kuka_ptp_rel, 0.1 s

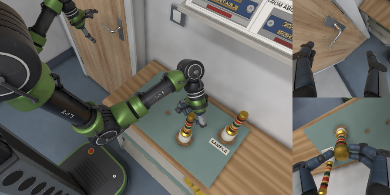R joints 16 10 96 -41 -104 -99, 482 -407 1033, 0 1 -100, 31 95 0, 30, tips 0 -25 127, 12 23 130, -12 23 129. L joints 9 0 121 18 -116 28, 530 258 1117, 64 10 -76, -61 -53 -59, 126, tips 0 75 145, 12 -74 147, -12 -74 147. Torso joints 822. Base. Camera 80 -552 1775, 39 39 -83, 68 -73 -2

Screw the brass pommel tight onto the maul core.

R: PTP_REL {A1 0.93, A2 -1.72, A3 1.97, A4 4.13, A5 6.46, A6 -10.11}
L: PTP_REL {A1 -0.01, A2 0.03, A3 -0.06, A4 -0.01, A5 0.01, A6 0.00}
